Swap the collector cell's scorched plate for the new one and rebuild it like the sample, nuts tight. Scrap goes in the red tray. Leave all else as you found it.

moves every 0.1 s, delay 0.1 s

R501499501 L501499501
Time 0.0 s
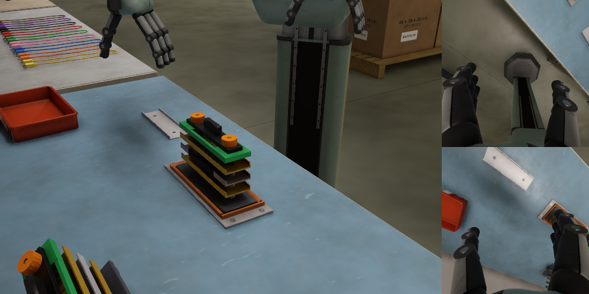C527 R451570503500600501592500461126t500425645i523574647m500574647r477574647e443482576 L551556514500600501408500539126t500576645i523426647m500426647r477426647e626468517

Ri500503499r500503499
Ri500511495r500511495
Ri500517491r500517491
Ri500521487r500521487
Ri500516489r500516489
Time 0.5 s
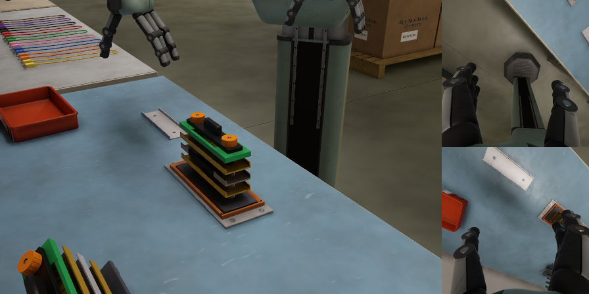C527 R451570503500600501592500461126t500425645i523586641m500574647r477586641e443482576 L551556514500600501408500539126t500576645i523426647m500426647r477426647e626468517

Ri500511492r500511492
Ri500507495r500507495
hold
Ri500502498r500502498
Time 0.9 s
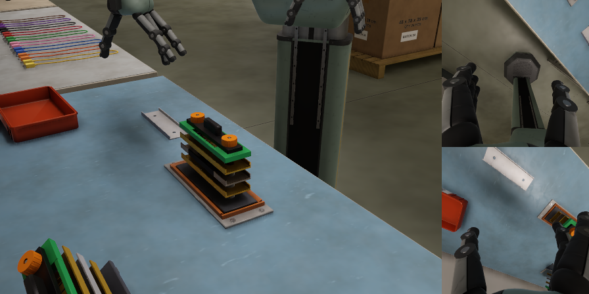C527 R451570503500600501592500461126t500424645i523601630m500574647r477601630e443482576 L551556514500600501408500539126t500576645i523426647m500426647r477426647e626468517

Li500498499r500498499
Ri500501499r500501499 Li500490495r500490495
Ri500502498r500502498 Li500486493r500486493
Li500480489r500480489
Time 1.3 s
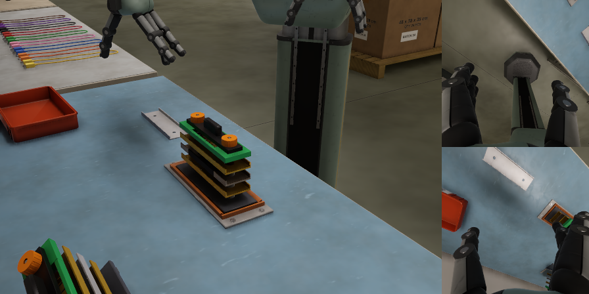C527 R451570503500600501592500461126t500424645i523600632m500574647r477600632e443482576 L551556514500600501408500539126t500576645i523421644m500426647r477421644e626468517

Ri500504496r500504496 Li500485491r500485491
Ri500504496r500504496 Li500487491r500487491
Ri500503498r500503498 Li500491493r500491493
hold
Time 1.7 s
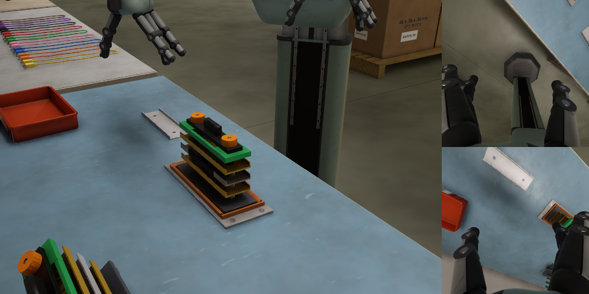C527 R451570503500600501592500461126t500424645i523600632m500574647r477600632e443482576 L551556514500600501408500539126t500576645i523402633m500426647r477402633e626468517

Ri500503497r500503497 L500500501
R500500501i500502498r500502498
Re499499497 Le498498497
Re498496496 L501500501e497494494
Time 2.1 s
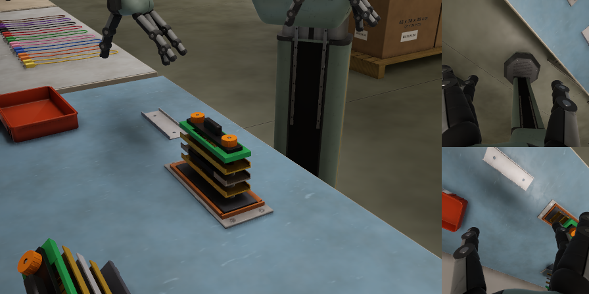C527 R451570503500600501592500461126t500424645i523602629m500574647r477602629e443482576 L551556514500600501408500539126t500576645i523398630m500426647r477398630e626468517

R501500501e497493496 Le496492492
Re497493495 Le496491492
Re497493495 Le495490492
R500499501e497492495 Le495490492
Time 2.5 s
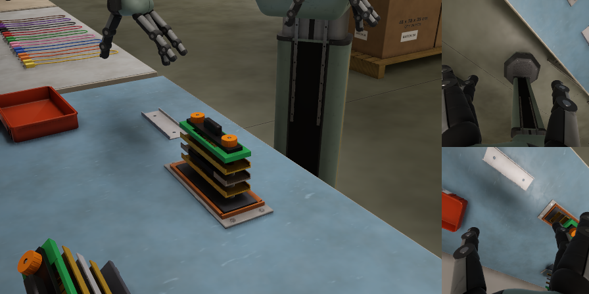C527 R451570503500600501592501461126t500424645i523603629m500574647r477603629e441479575 L551557514500600501408500539126t500576645i523398630m500426647r477398630e625465515

Re498493496 Le495491492
Re498495496 L500499501e496493494
R501499501 Le497496496
hold
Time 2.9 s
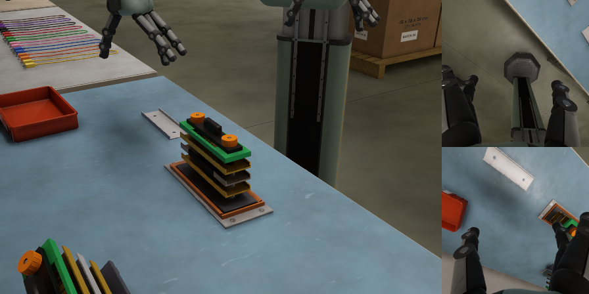C527 R451570503500600501592500461126t500424645i523603629m500574647r477603629e440476574 L551556514500600501408500539126t500576645i523398630m500426647r477398630e623461512

hold
hold
hold
R511499504499497500500t500503500m500497500 L506501495499503500500t500497500m500503500
R524499506499493500500t500506500m500494500 L512505488499507500500t500494500m500507500
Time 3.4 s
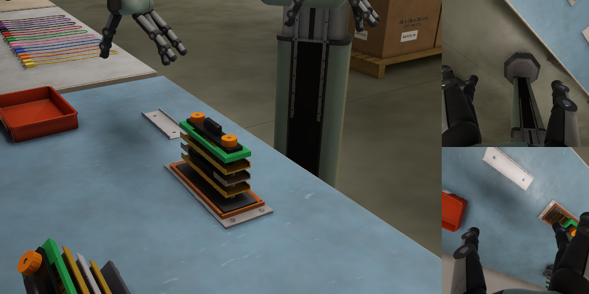C527 R451570503500600501592500462126t500425645i523603629m500574647r477603629e440475574 L551557513500600501408500540126t500575645i523398630m500426647r477398630e623460512

R539499508499489500500t500509500m500491500 L519509480499511500500t500491500m500509500
R550500510500485500500t500510500m500490500 L524511472500515500500t500490500m500510500
R556500512500484500500t500510500m500490500e513493490 L528513467500517500500t500490500m500510500
R555500511500484500500t500508499m500489499e516492488 L529514466499517500500t500492500m500511500
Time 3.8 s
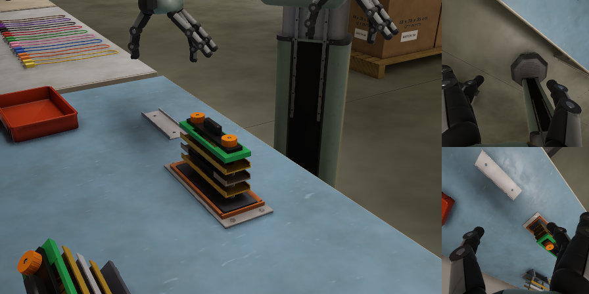C527 R469570507500600500598500479110t500435645i523603629m500562647r477603629e441474573 L560561503500600500417500556110t500565645i523398630m500438647r477398630e630464511

R556501512500483500500t500507499m500489499e518494486 L529514466499518500500t500493500m500511500
R556501513500483500500t500506500m500489500e520496484 L529514467500518500500t500494500m500511500
R555501513500484499500t500506500m500490500e523496483 L527513469500517500500t500494499m500511500
R556501512500484499500t500507500m500489500 L525512471499516500500t500493499m500511500e513517495
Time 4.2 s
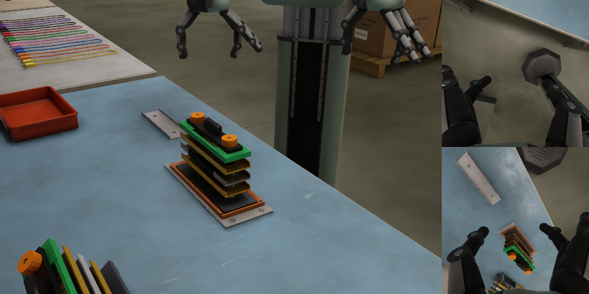C527 R493571512499600500600501504089t500443645i523603629m500549646r477603629e449471568 L572568488500600501435499576089t500557646i523398630m500451647r477398630e639470510

R553500512500484500500t500509500m500489500 L518509478499513500500t500492499m500511500e509516495
R550500511500485500500t500509500m500488500 L512506486499508499500t500491500m500512500e504509497
R540500510500488499500t500509500m500488500 L506502494499504499500t500491500m500512500
R526500508500492499500t500509500m500488500 Lt500491500m500512500
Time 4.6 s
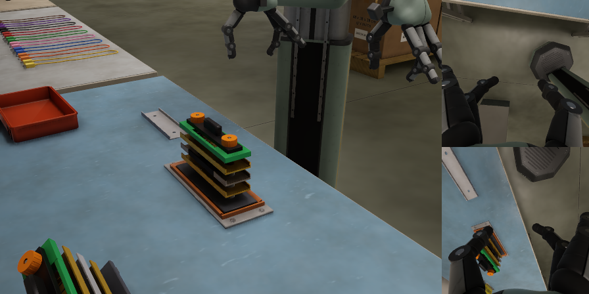C527 R516571516499600500596501527067t500451645i523603629m500536647r477603629e461469560 L580572479500600500448500585067t500549645i523398630m500464647r477398630e644475509

R512500505500496499500t500509500m500494500 Lt500491500m500505500
R503499502t500509500m500495500 Lt500491500m500505500
Rt500509500m500496500 Lt500490500m500504500
Rt500511500 Lt500489500
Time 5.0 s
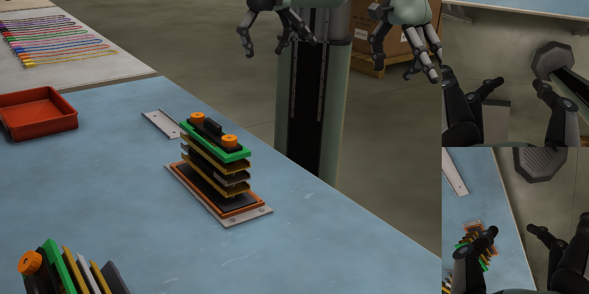C527 R521572517500600500595500532048t500461645i523603629m500527647r477603629e465469558 L580571479500600500448500586049t500539645i523398630m500473647r477398630e644475509

Rt500512499
Rt500508498i500498502m500487497r500498502 Lt500492498i500501500m500514496r500501500
R499499502t500501500i500501500m500500501r500501500 L499498502t500499500i500499499m500500499r500499499
Rt500502500m500502500 L499498503t500497500m500497500
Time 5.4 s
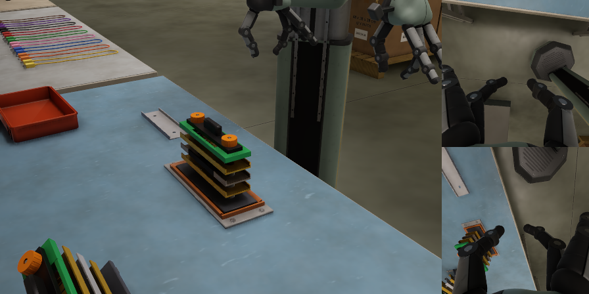C527 R521571517500600500595500532030t500472644i523602630m500519645r477602630e465469558 L580572479500600500448500586030t500529645i523400631m500481645r477400631e644475509

R499499502t500502501m500506501 Lt500497501i500496496r500496496
Lt500497500i500497497m500497501r500497497
hold
Rt500501500 Li500498498r500498498
B501502498
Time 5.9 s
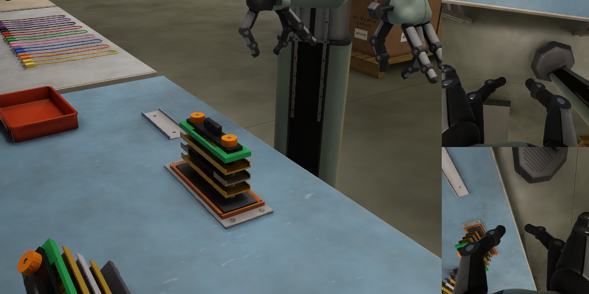C527 R521571517500600500595500532033t500473645i523602630m500524646r477602630e465469558 L580571479500600500448500586034t500527645i523400631m500475646r477400631e644475509

Li500496497 B506507491
L499499501 B513515481
R500500499 Li500498498 B520523471
B525530463
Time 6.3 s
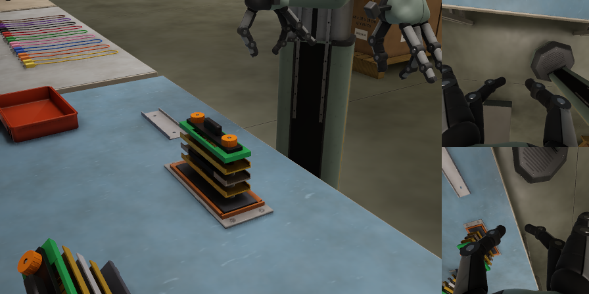C527 R520571516500600499596500529033t500474645i523602630m500524646r477602630e465469557 L577571476500600499451501587034t500527645i523398630m500475647r477400632e643475503

B531535456
B536540448
B540544443
B542547438
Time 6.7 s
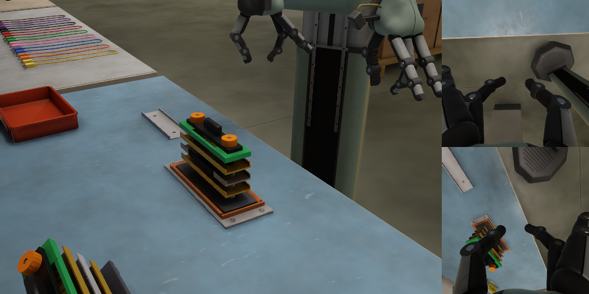C527 R516571503500600500599500516033t500474645i523602630m500524646r477602630e466469552 L567571456500600500463500593034t500527645i523397629m500475647r477400632e635475475

B545549435
B546550434
B546550435
B543547438
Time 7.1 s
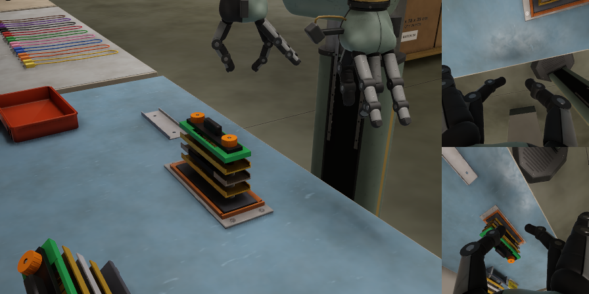C527 R506571487500600500600500497033t500474645i523602630m500524646r477602630e467469545 L547571431500600500482500598034t500527645i523397629m500475647r477400632e617475436

B540544442
B537541446
B532537452
B527531460
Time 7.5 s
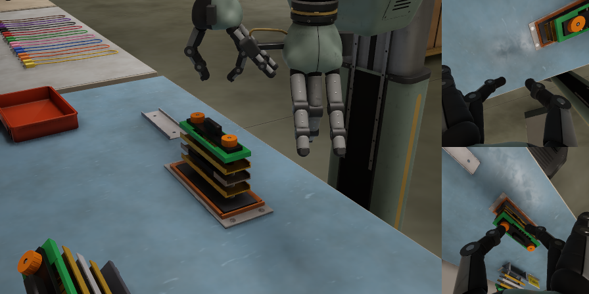C527 R494571474500600500598500479033t500474645i523602630m500524646r477602630e466468539 L524571412500600500499500600034t500527645i523397629m500475647r477400632e594475405

B522525468
B515518477
B508511486
hold
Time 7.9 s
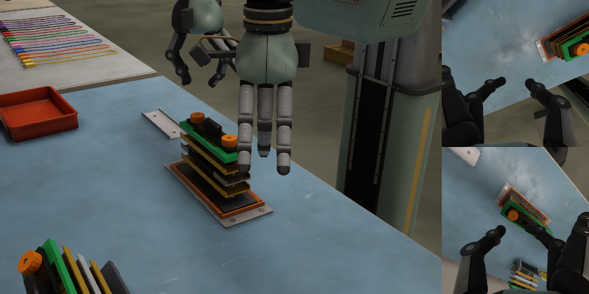C527 R486572468500600500595500469033t500474645i523602630m500524646r477602630e465468535 L510571402500600500510500600034t500527645i523397629m500475647r477400632e579475389

hold
hold
hold
hold
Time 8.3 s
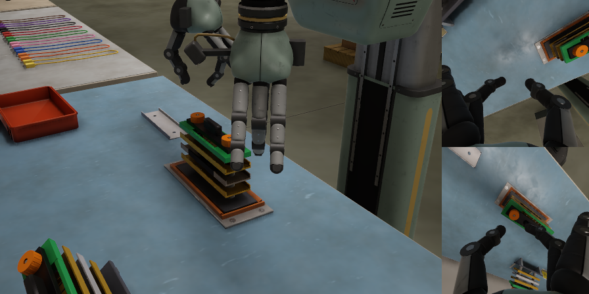C527 R486571469500600500595500468033t500474645i523602630m500524646r477602630e465468535 L509571403500600499511501599034t500527645i523397629m500475647r477400632e578475387

hold
hold
hold
R500508503500503500500
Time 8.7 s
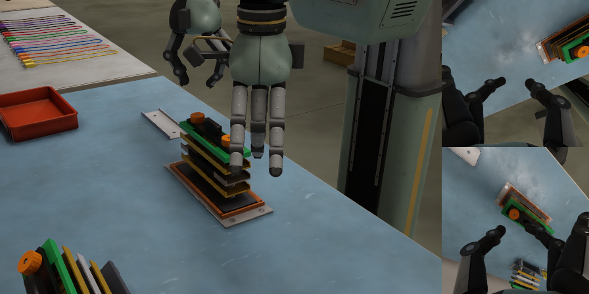C527 R485572468500600500595500468033t500474645i523602630m500524646r477602630e465469535 L509571402500600500511500599034t500527645i523397629m500475647r477400632e578475387

R499519502500507500500
R499529501500509500500
R499531501500509500500
R500527502500506500500
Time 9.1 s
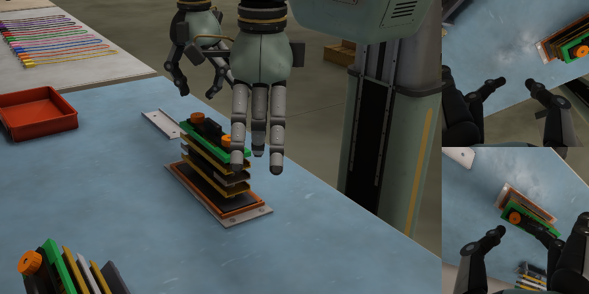C527 R485579468500600500592500460033t500474645i523602630m500524646r477602630e463473532 L509571402500600500511500599034t500527645i523397629m500475647r477400632e578475387

R500518502
R501508502
hold
hold
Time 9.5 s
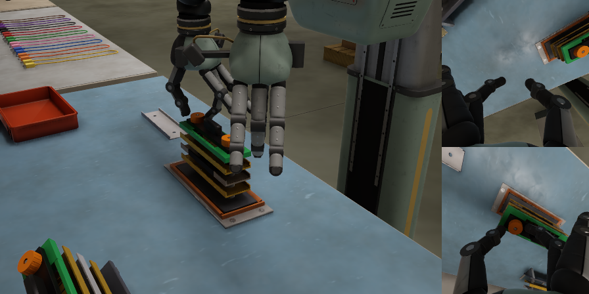C527 R485588468500600500590500456033t500474645i523602630m500524646r477602630e461479530 L509571402500600500511500599034t500527645i523397629m500475647r477400632e578475387

hold
R500500501t500502500i500501499m500499500r500501499
R500501501t500505500m500495500
R501501501499499500500t500506500
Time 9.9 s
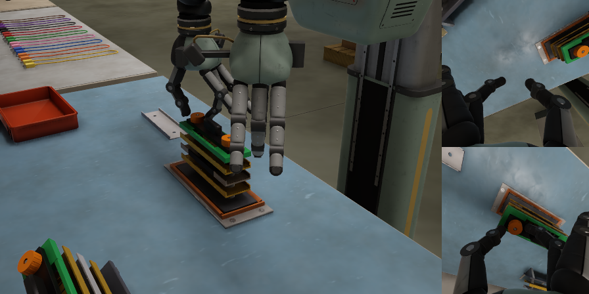C527 R485588468500600500590500456032t500474645i523602630m500524646r477602630e461479530 L509571402500600500511500599034t500527645i523397629m500475647r477400632e578475387

Rt500505500i500501499m500495500r500501499
R501499502500500500500t500505500m500495500
R501499502500499500500t500500499m500495500
R501499501500493500500t500505498m500494498e503496498
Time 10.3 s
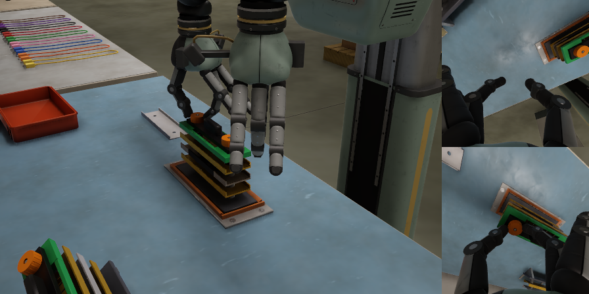C527 R485588468500600500590500456023t500479646i523601631m500519647r477601631e461480530 L509571402500600500511500599034t500527645i523397629m500475647r477400632e578475387

R500499501500483500500t500513495i500499501m500483493r500499501
R500499502500466501500t500521492i500496504m500473487r500496504
R501499502500450501500t500522491i500493506m500470485r500493506e508489497
R501499501500443501500t500522491i500492506r500492506
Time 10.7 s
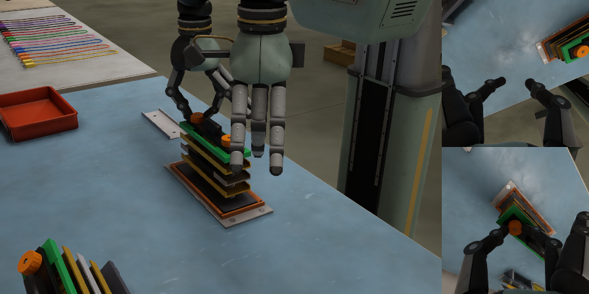C527 R485588468500600500600500494019t500480645i523599633m500517646r477599633e462477529 L509571402500600500511500599034t500527645i523397629m500475647r477400632e578475387

R501499501500442500500i500494505r500494505e510487497
R501499502500441500500i500494504r500494504
R501499502500440501500i500494504m500470485r500494504
R501499501500441501500e512488495
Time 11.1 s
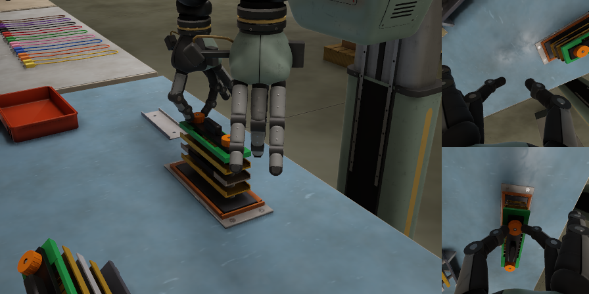C527 R485588469500600500568500573019t500480645i523591639m500517646r477591639e467471528 L509571402500600500511500599034t500527645i523397629m500475647r477400632e578475387

R502499501500441500500t500521491i500496503r500496503
R502499502500441500500e512488495
R501499502500441500500
R501499502500441501500i500502499r500502499
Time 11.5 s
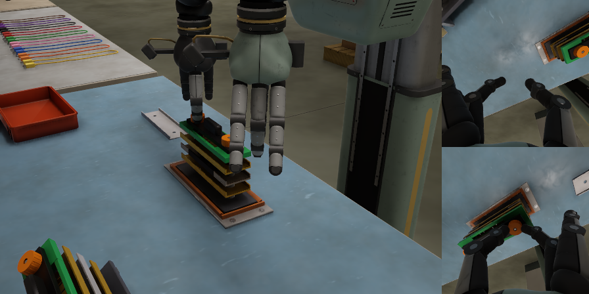C527 R485588469500600500485500599019t500481645i523586642m500517646r477587642e472466526 L509571402500600500511500599034t500527645i523397629m500475647r477400632e578475387

R502499502499441501500e515489494
R502499502500441500500
R501500502500441500500
R501500501500442500500e516492493
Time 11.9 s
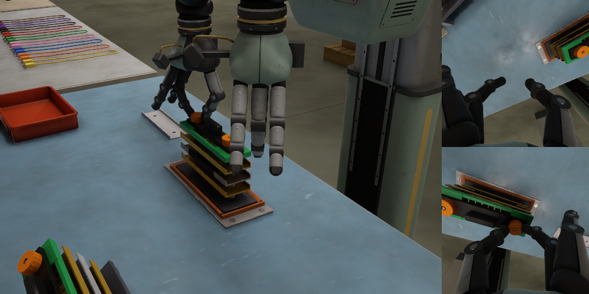C527 R485588468500600500414500551019t500481645i523587641m500517646r477587641e479461524 L509571402500600500510500599034t500527645i523397629m500475647r477400632e578475387

R501499502500443501500e509496495
R502499502500442501500
R501500502500445500500
R501500502500463500500
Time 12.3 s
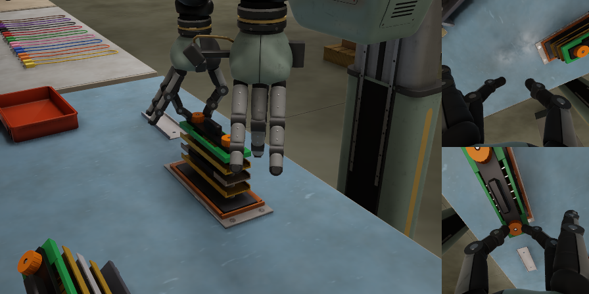C527 R485588468500600500405500468019t500481644i523587641m500518646r477587641e484458522 L509571402500600500511500599034t500527645i523397629m500475647r477400632e578475387

R501500502500486500500
R501500502
hold
Rt500516493m500475488
R501500502500501500500t500506498i500501500m500490497r500501500
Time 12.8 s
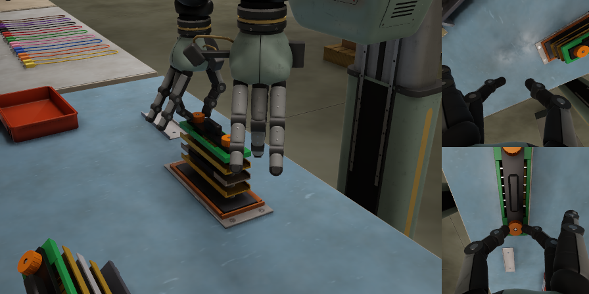C527 R485588468500600500415500447019t500481644i523587641m500518646r477587641e486457521 L509571402500600500511500599034t500527645i523397629m500475647r477400632e578475387

R501500502500502500500t500499500m500500501
Rm500499500
Rt500499500m500500499
Rt500499500i500499501m500500499r500499501
R500499501499501500500t500497500i500500501m500501500r500500501
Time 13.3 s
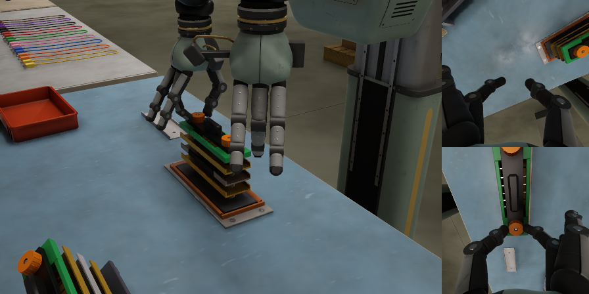C527 R485588468500600500414500449023t500480645i523588641m500521647r477588641e486457521 L509571402500600500511500599034t500527645i523397629m500475647r477400632e578475387

R500498501499509500500t500494500i500504498m500504500r500504498
R499496502500520500500i500507495m500505500r500507495e487507507
R499493502500536500500i500509493m500503500r500509493e474514513
R500491502500550499500e468518515
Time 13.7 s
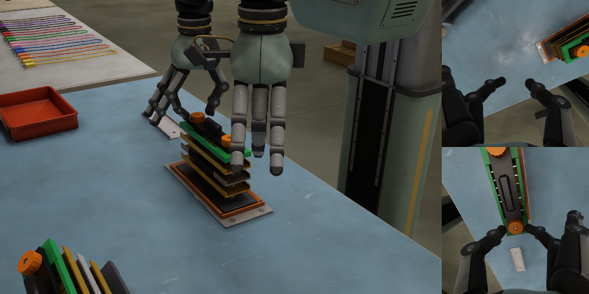C527 R485587469500600500405500468032t500475645i523592638m500524647r477592638e483458522 L509571402500600500511500599034t500527645i523397629m500475647r477400632e578475387

R500491502500557499500i500508494r500508494
R500494501500558500500i500507494r500507494
R501496500500559500500
R501498501500558499500
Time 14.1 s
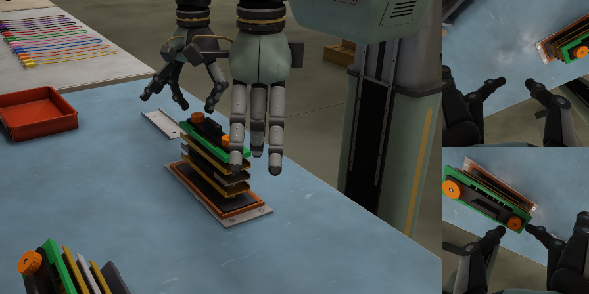C527 R485584469500600500414500551033t500474645i523601631m500525647r477601631e473464528 L509571402500600500511500599034t500527645i523397629m500475647r477400632e578475387

R501499502500557499500e489512503
R501500502500558500500
R501500501500558500500
R501500501500557499500e490513502
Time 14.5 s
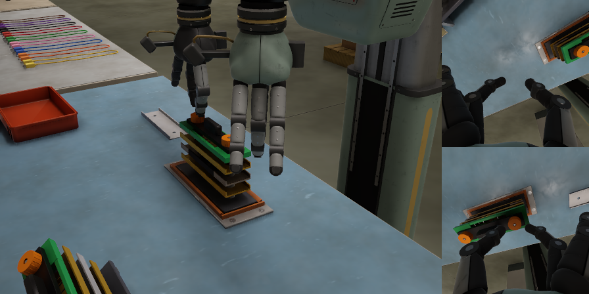C527 R485584469500600500484500599033t500474645i523602629m500525647r477602629e467469530 L509571402500600500511500599034t500527645i523397629m500475647r477400632e578475387

R501499501500559499500
R500499501500559500500
R501501501500559500500e491514500
R501504501500559499500
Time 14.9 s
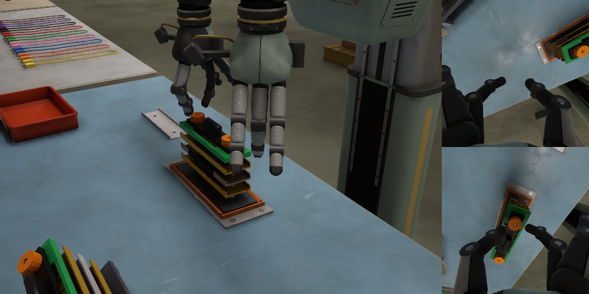C527 R485584468500600500565500576033t500474645i523602629m500525647r477602629e463475531 L509571402500600500511500599034t500527645i523397629m500475647r477400632e578475387

R500506501500559499500e491516500
R500507501500558499500e492516499
R501506501500557500500e493515499
R501505501500555500500e496510498
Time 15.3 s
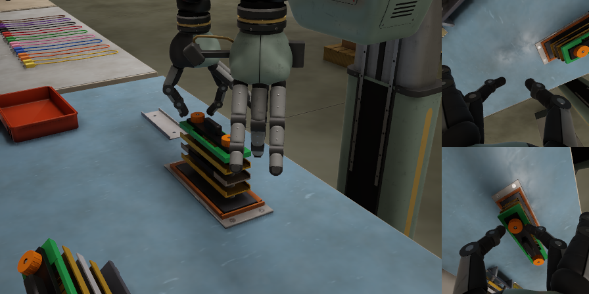C527 R485587468500600500600500497033t500474645i523602629m500525647r477602629e459482531 L509571402500600500511500599034t500527645i523397629m500475647r477400632e578475387

R501503502500536500500e498505499
R501500502500513500500
hold
R500499501
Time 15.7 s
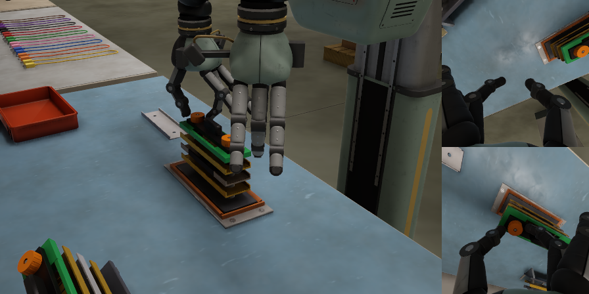C527 R485588469500600500589500455033t500474645i523602629m500525647r477602629e458484530 L509571402500600500511500599034t500527645i523397629m500475647r477400632e578475387

Rt500501500m500498500
Rt500504500m500495500
Rm500495500
Rt500504500m500495500
